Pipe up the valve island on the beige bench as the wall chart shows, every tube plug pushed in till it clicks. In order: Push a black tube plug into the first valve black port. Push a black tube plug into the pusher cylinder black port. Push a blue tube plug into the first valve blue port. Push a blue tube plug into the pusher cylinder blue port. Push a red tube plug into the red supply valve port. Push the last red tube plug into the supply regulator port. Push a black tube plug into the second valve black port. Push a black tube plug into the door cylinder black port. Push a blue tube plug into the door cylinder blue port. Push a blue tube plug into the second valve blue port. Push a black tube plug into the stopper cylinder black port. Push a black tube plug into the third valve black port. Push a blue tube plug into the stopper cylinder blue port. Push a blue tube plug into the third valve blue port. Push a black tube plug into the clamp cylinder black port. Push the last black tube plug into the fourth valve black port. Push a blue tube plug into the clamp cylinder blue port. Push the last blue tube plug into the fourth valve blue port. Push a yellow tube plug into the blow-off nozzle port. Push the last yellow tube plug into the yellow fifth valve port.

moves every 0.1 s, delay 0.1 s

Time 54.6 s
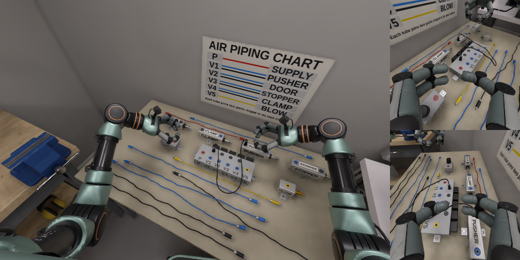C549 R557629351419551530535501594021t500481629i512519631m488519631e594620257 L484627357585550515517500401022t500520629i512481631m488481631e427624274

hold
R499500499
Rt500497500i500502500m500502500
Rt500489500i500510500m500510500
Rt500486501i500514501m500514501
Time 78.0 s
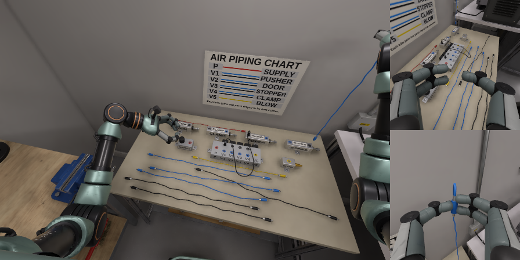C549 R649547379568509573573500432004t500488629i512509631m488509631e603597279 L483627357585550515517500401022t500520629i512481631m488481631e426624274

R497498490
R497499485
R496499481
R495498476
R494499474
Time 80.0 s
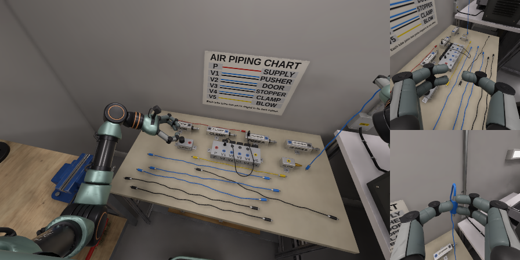C549 R638570348568509573573500432004t500488629i512508631m488509631e617607241 L483627358585550515517500401022t500520629i512481631m488481631e426624275

R464541506
R467538504
R473531503
R481524502
R488515501
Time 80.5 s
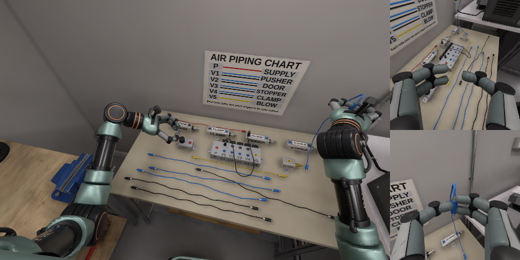C549 R621591351568509573573500432004t500488629i512508631m488509631e587628241 L484627357585550515517500401022t500520629i512481631m488481631e427624274

R495506500
hold
R500499499
hold
hold
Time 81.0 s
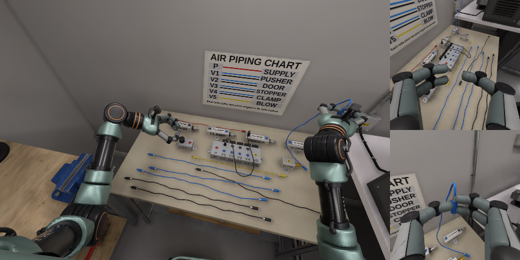C549 R620593351568509573573500432004t500488629i512508631m488509631e584629241 L484627358585550515517500401022t500520629i512481631m488481631e426624274

hold
R500499498
R501499498
hold
hold
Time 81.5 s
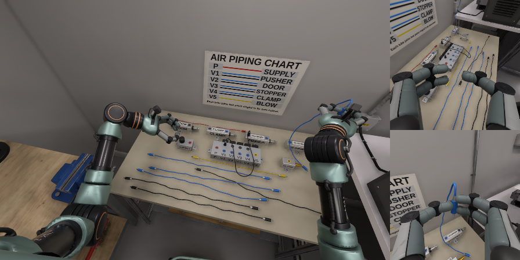C549 R620593351568509573573500432004t500488629i512508631m488509631e584629240 L484627358585550515517500401022t500520629i512481631m488481631e427624274

hold
hold
hold
hold
R490506501500495500500 L502499500
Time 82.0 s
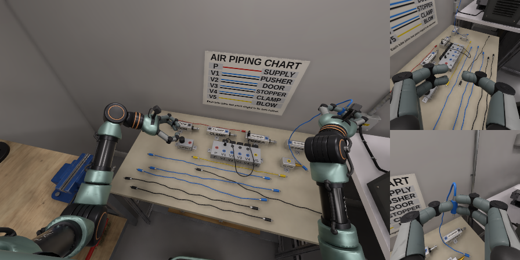C549 R620593351568509573573500432004t500488629i512508631m488509631e584629240 L484627358585550515517500401022t500520629i512481631m488481631e427624274

R478516505500490500500 L505499501
R465526508499484501500 L507499503
R456533510499480501500 L509499504
R453535511499478501500t500514491i500488493m500487492 L510499504
R452536512498477501500t500516489i500486491m500486491 L511498504
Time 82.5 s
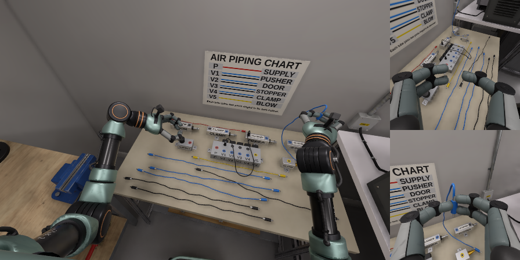C549 R603606356547511588588500453004t500488629i512508631m488509631e574633231 L487627359585550515517500401022t500520629i512481631m488481631e431624276

R453536512498478501500t500517488i500485491m500484490 L510499505
R453537513498477501500 L511499505
R455534512498478500500 L510499504
R458532511498479500500 L509499504
R459531511498480500500 L508499504
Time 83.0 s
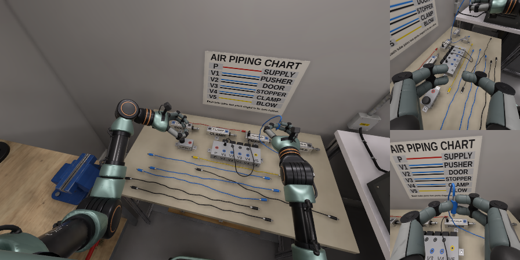C549 R577626363509515599600499491003t500488629i512508631m488509631e565634228 L493627362585550514517500401022t500520629i512481631m488481631e437623279

R461529511499481500500 L509499503
R459531511498480500500 L509499504
R458533512498479500500 L509498504
R455534513498478500500 L510499504
R455536513498478499500 L510499504
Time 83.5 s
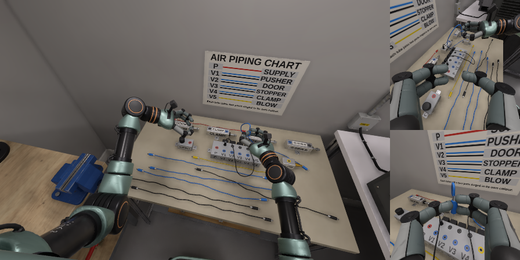C549 R554644370474518595596500527003t500488629i512508631m488508631e561633237 L498627365585550515517500401022t500520629i512481631m488481631e442622281

R459538512499480499500 L510499504
R468542509499484499500 L510499504
R480541505499490499500 L508499503
R490534502499494500500 L506498502
R497523500t500516490i500487492m500486492 L504499500
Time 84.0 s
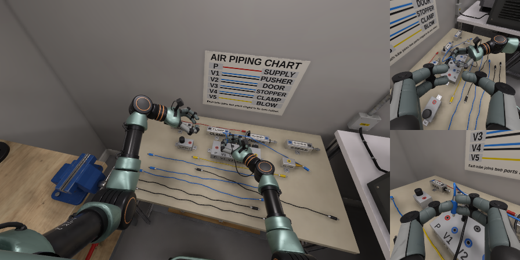C549 R536668375448520583585500553003t500488629i512508631m488508631e560630251 L503627368585550515517500401022t500520629i512481631m488481631e446620283

R499512499t500513492i500489493m500488493 L502499499
L500499499
hold
hold
hold
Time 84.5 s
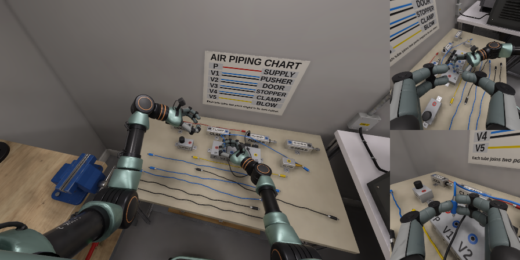C549 R535671375448521583585500553004t500488630i512508631m488509631e560630253 L504627368585550515517500401022t500520629i512481631m488481631e447620283

hold
hold
hold
R502507500
R504515500 L500499498
R503514500
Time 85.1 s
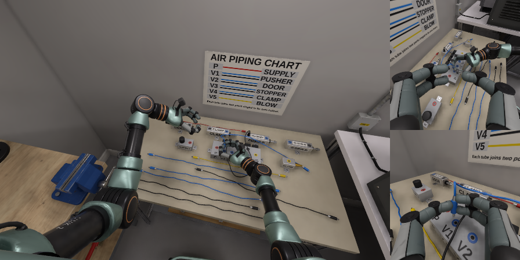C549 R536674376448521583585500553004t500488630i512508631m488509631e561629255 L504627368585550515517500401022t500520629i512481631m488481631e447620283

R501508500
R500505499
R500504498
R501503495
R502502491
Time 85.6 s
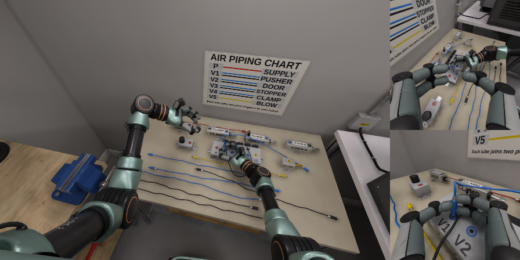C549 R537678375448520583585500553004t500488630i512508631m488509632e561628256 L504627368585550515517500401022t500520629i512481631m488481631e447620283

R503504489t500515490i500488493m500487492
R503505489t500517488i500486491m500485490
R502506490t500518486i500485490m500484489
Rt500519486m500483489
Ri500484491
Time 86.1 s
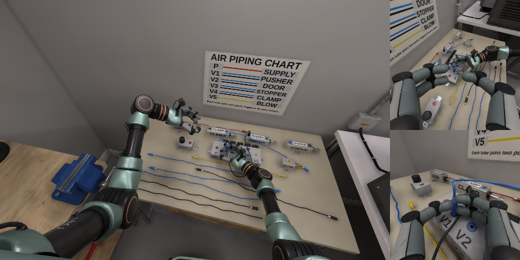C549 R537677373448519583585499553004t500488631i512508631m488509632e562629254 L504627368585550515517500401022t500520629i512481631m488481631e447620283

hold
hold
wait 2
R501507491
R501508490
R501510490
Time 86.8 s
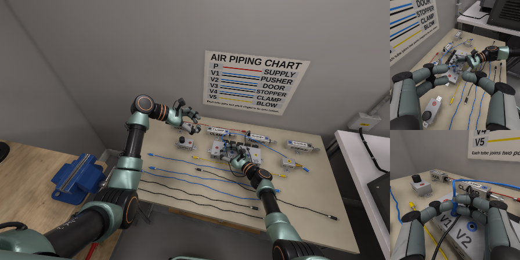C549 R537677373448519583585499553003t500489631i512508631m488509633e562629254 L504627368585550515517500401022t500520629i512481631m488481631e447620283

R501512491
R501513492t500519485i500483490m500481487
R500512493
hold
R500510493
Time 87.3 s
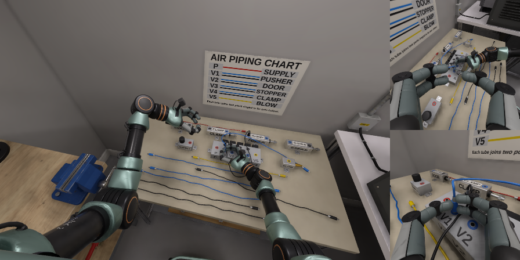C549 R537678374448519583585499553003t500489631i512508632m488510633e562629255 L504627368585550515517500401022t500520629i512481631m488481631e447620283

hold
hold
R500505496499500500500t500517487i500485491m500483489
R500500498500500500500t500509493i500494495m500492493
R500499499t500498498i500504498m500502496
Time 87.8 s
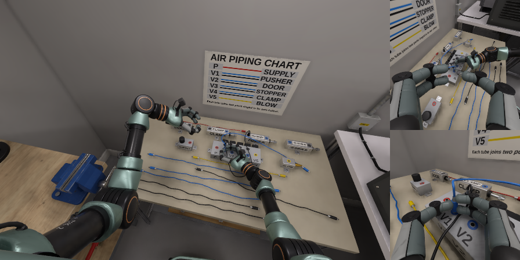C549 R537678374448519583585499553003t500489631i512508632m488510633e562629255 L504627368585550515517500401022t500520629i512481631m488481631e447620283

R500499498500500500500t500494499i500508499m500506497
Rt500494499i500508499m500507498
R500498498m500507500
R500496499i500502500m500505500 L500499499
R500495500
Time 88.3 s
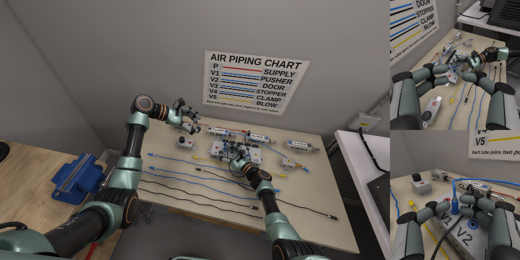C549 R537678373448519583585498553017t500483630i512516630m488517630e561629254 L504627368585550515517500401022t500520629i512481631m488481631e447620283

hold
Rt500501500
hold
Rm500499501
Rt500504500i500496501m500497501
Rt500505500m500496501
Ri500495500m500495500
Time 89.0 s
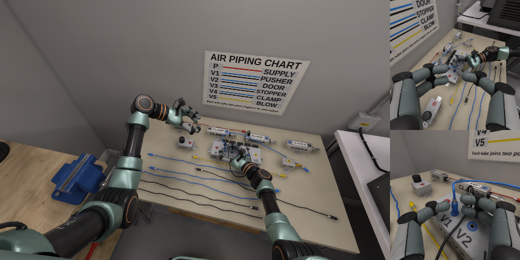C549 R537677373448519583585499553014t500485630i512515631m488517631e561629254 L504627368585550515517500401022t500520629i512481631m488481631e447620283

Rt500503500i500495500m500495500
Rt500501500i500495500m500495500
Rt500498500i500495500m500495500
Ri500499500m500495500
Rm500494499
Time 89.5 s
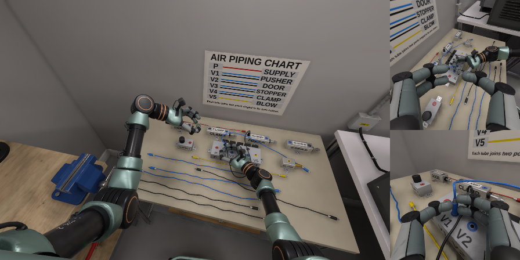C549 R537677373448519583585499553006t500487630i512508631m488510631e561629254 L504627368585550515517500401022t500520629i512481631m488481631e447620283

Rt500504498i500497498m500497498
Rt500511494i500491495m500492495
Rt500517489i500487492m500488491
Rt500518487i500486491m500485490
hold
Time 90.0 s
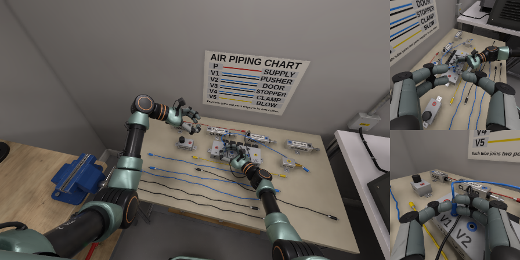C549 R537677373448519583584498553005t500487630i512507630m488509631e561629254 L504627368585550515517500401022t500520629i512481631m488481631e447620283

Rt500518487i500485491
hold
hold
hold
R500500499
R500501499
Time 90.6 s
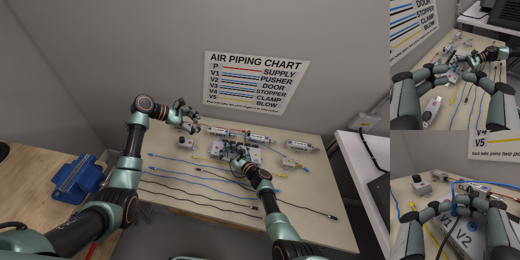C549 R537677373448519583584498553004t500487630i512507631m488509631e561629254 L504627368585550515517500401022t500520629i512481631m488481631e447620283

hold
hold
R500504498
R501506497
R501509497
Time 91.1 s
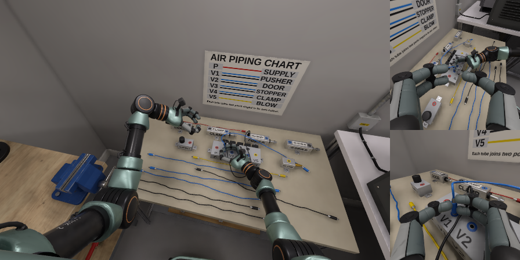C549 R537677374448518583584498554004t500487630i512507631m488509631e562629255 L504627368585550515517500401022t500520629i512481631m488481631e447620284

R501511497
R500512498
R500511499
hold
hold
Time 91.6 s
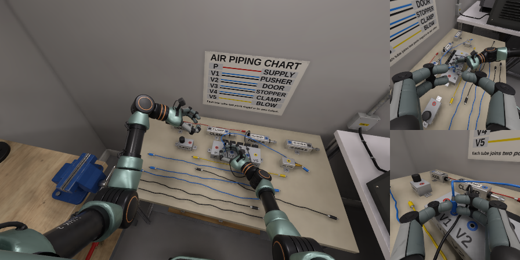C549 R537678375447518583584498554005t500487630i512508631m488509631e562628258 L504627369585550515517500401022t500520629i512481631m488481631e447620284

R501505496
R502502495
R502504495
R502507495
R501509495
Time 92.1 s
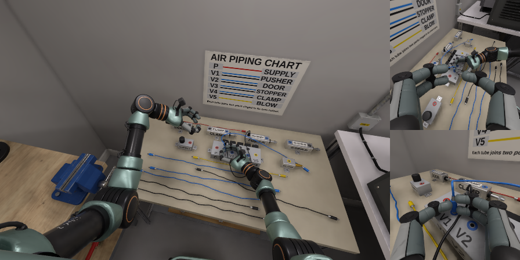C549 R537678373448518583584498554005t500487630i512508631m488509631e562629255 L504627368585550515517500401022t500520629i512481631m488481631e447620283

R501511496
R501513497
R500514497
hold
hold
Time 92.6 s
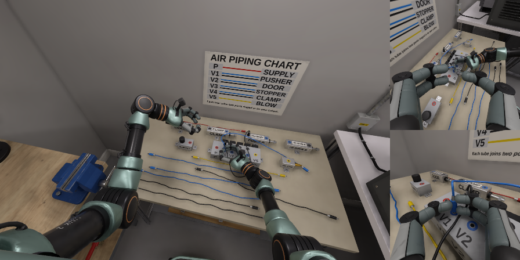C549 R537679375447517583584498554005t500487630i512508631m488509631e562628259 L504627369585550515517500401022t500520629i512481631m488481631e447620285

R500505498499500500500
R500497499500500500500
R500492499501500500500
R500487499
R500480499
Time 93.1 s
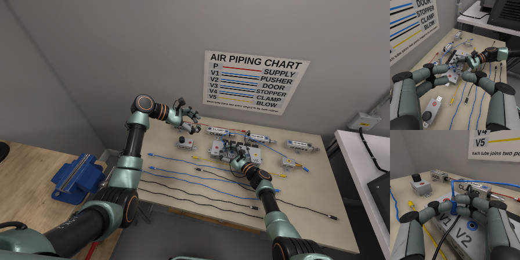C549 R537676373447517583584498554005t500487630i512508631m488509631e561629253 L504627368585550515517500401022t500520629i512481631m488481631e446620283

R500481498
R500488499
R500496499
hold
hold
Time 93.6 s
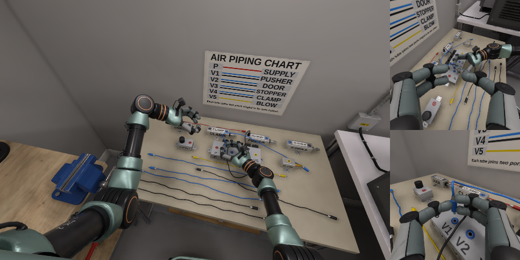C549 R537671374447517583584498554005t500487630i512508631m488509631e561630252 L504627368585550515517500401022t500520629i512481631m488481631e447620283

R499506499
R499513499
R499512499
R500508499
R500506499
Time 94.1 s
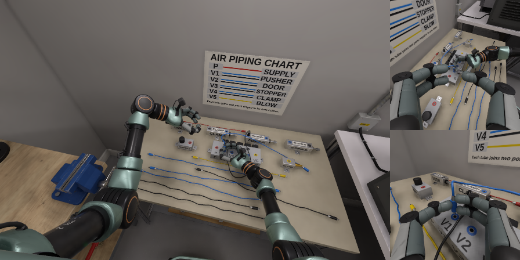C549 R537676374447516583584498554005t500487630i512508631m488509631e561629255 L504627368585550515517500401022t500520629i512481631m488481631e447620283

R500505499
R500503498
R501504496
R502505496
R502505495
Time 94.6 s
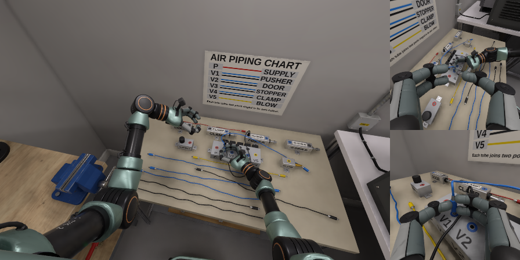C549 R537678374447516584584497554005t500487631i512508631m488509631e562629256 L504627368585550515517500401022t500520629i512481631m488481631e447620283

R502505495
hold
Rt500519486i500484490m500484490
hold
hold
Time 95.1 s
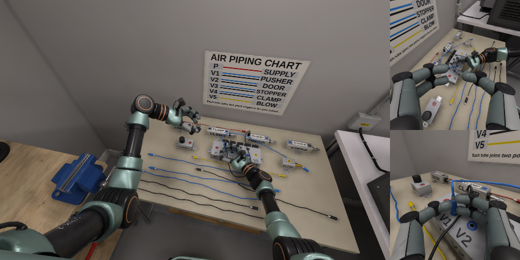C549 R537678373447516584584497554005t500487631i512507631m488509631e562629256 L504627368585550515517500401022t500520629i512481631m488481631e447620283

R503506495
R503508494
R503510495
R503512495
R502512496
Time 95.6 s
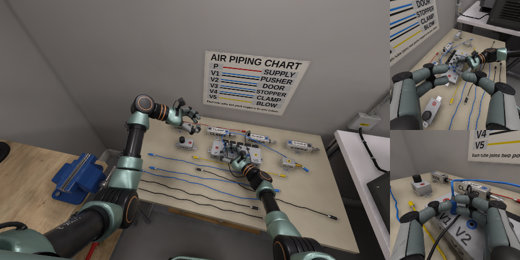C549 R538678374447515584584497554004t500486631i512507631m488509632e563628257 L504627368585550515517500401022t500520629i512481631m488481631e447620284

R501512497
R501511497
hold
hold
R502506496
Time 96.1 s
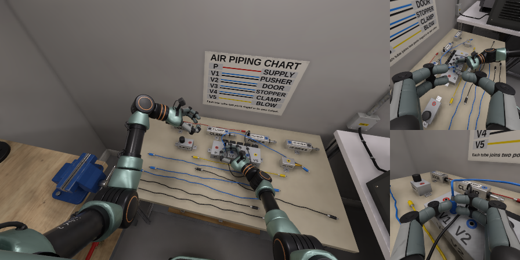C549 R538679374447515584584497554004t500486631i512507631m488508631e563628259 L504627369585550515517500401022t500520629i512481631m488481631e447620285

R503501496
R503502496
R503505496
R502507496
R502510496
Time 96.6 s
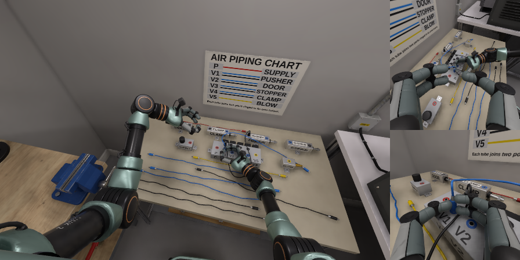C549 R538679374447515583584497554004t500486631i512507631m488508631e563628257 L504627368585550515517500401022t500520629i512481631m488481631e447620284

R502511497
R501512498
hold
hold
R501504498499500500500
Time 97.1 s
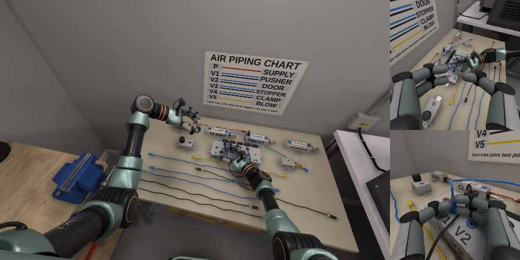C549 R538679375447515583584497554004t500486631i512507631m488508631e563628260 L504627369585550515517500401022t500520629i512481631m488481631e447620285

R500497498500500500500
R500492499t500521485i500484490
R500487499
R500479499
R499476499
